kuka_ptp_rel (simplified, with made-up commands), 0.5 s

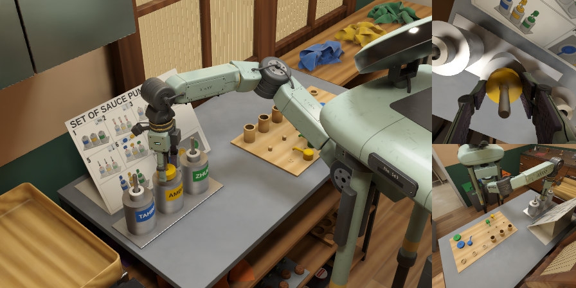R joints -5 115 -82 87 -65 98 51, 542 417 144, 0 0 -100, 71 -71 0, 54. Torso joints 610. Base. Camera -474 836 1042, 69 -40 -60, -51 -86 -3

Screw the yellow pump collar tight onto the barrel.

PTP_REL {A1 0.23, A2 0.34, A3 -0.15, A4 0.30, A5 0.35, A6 -0.34, A7 2.90}
GRIP(47.6)
